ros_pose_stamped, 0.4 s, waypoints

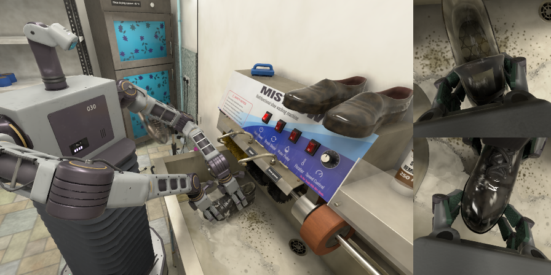R 534 166 799, 31 35 -89, 78 -62 3, 85. L 619 270 806, 37 18 -91, 77 -60 20, 76. Camera 749 -421 1540, -33 80 -50, 92 40 2
right_pose: {position: {x: 0.5342, y: 0.1660, z: 0.7985}, orientation: {x: -0.874, y: -0.424, z: -0.221, w: 0.091}}
right_gripper: {position: 0.0846}
left_pose: {position: {x: 0.6187, y: 0.2704, z: 0.8062}, orientation: {x: 0.869, y: 0.447, z: 0.213, w: 0.004}}
left_gripper: {position: 0.0755}

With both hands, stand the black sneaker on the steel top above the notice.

right_pose: {position: {x: 0.4621, y: 0.1225, z: 0.9244}, orientation: {x: -0.884, y: -0.444, z: -0.125, w: 0.071}}
right_gripper: {position: 0.0755}
left_pose: {position: {x: 0.5426, y: 0.2277, z: 0.9051}, orientation: {x: 0.874, y: 0.470, z: 0.115, w: 0.031}}
left_gripper: {position: 0.0666}
